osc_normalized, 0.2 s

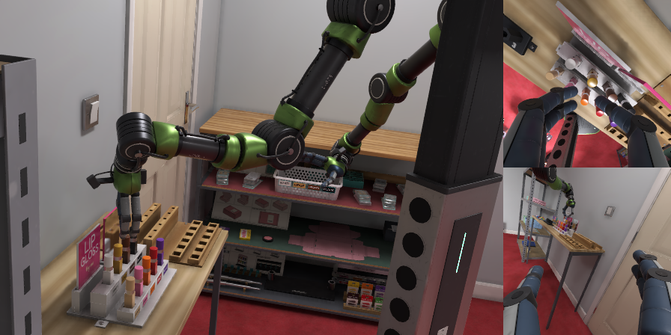R 469 -91 113, -3 100 1, 90 2 43, 126, tips 0 -75 146, 12 74 147, -12 74 147. L 207 736 168, -6 2 -100, 97 -22 -6, 25, tips 0 20 144, 12 -22 146, -12 -22 146. Base. Camera -835 1248 705, 74 -60 -31, -61 -79 10

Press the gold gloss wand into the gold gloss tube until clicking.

[0.000, 0.000, 0.000, 0.000, 0.000, 0.000, -1.00, 0.000, 0.000, 0.000, 0.000, 0.000, 0.000, 0.000, 0.000, 0.000, -0.183, -0.175, 0.099, 0.149, -0.040, -0.001, 0.42, 0.000, 0.055, 0.001, 0.000, -0.044, -0.001, 0.000, -0.049, 0.000, 0.000, 0.000, 0.000]
